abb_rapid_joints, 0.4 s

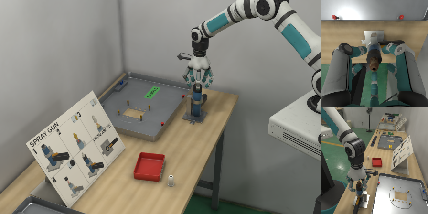R joints 0 50 79 0 51 120, 699 -2 194, 0 0 -100, -50 -86 0, 69, tips 0 -42 147, 41 -13 147, 25 35 147, -25 35 147, -41 -13 147. Torso joints 851. Camera -487 1318 1191, 62 -57 -54, -67 -74 -1
MoveAbsJ [0.3,49.7,78.6,0.2,51.5,119.8], vmax, fine, tool0;
g_MoveTo 69.2;
Set_thumb [0.0,-42.2,146.5];
Set_index [40.9,-13.3,147.0];
Set_middle [25.2,34.6,146.5];
Set_ring [-25.2,34.6,146.5];
Set_little [-40.9,-13.3,147.0];
Set_torso [851.4];

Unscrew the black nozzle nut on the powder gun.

MoveAbsJ [0.3,51.9,78.4,0.2,49.3,119.8], vmax, fine, tool0;
g_MoveTo 35.5;
Set_thumb [0.0,-24.3,146.6];
Set_index [22.5,-7.0,146.6];
Set_middle [14.2,19.8,146.6];
Set_ring [-14.2,19.8,146.6];
Set_little [-22.5,-7.0,146.6];
